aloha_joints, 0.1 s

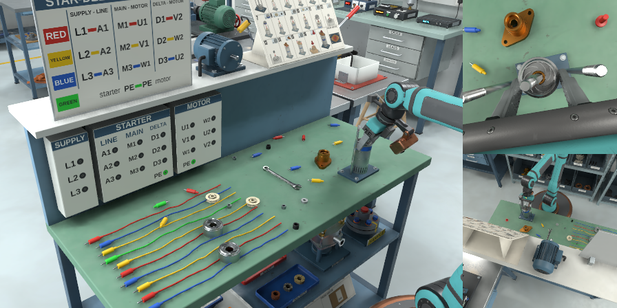R joints 14 -25 121 8 60 160, 489 -77 119, 42 2 -91, 6 -100 0, 57. Base. Camera -304 1097 811, 70 -53 -48, -60 -80 2
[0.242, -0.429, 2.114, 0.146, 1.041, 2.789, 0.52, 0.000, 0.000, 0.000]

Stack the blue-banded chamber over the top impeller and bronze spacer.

[0.243, -0.429, 2.116, 0.146, 1.040, 2.788, 0.66, 0.000, 0.000, 0.000]
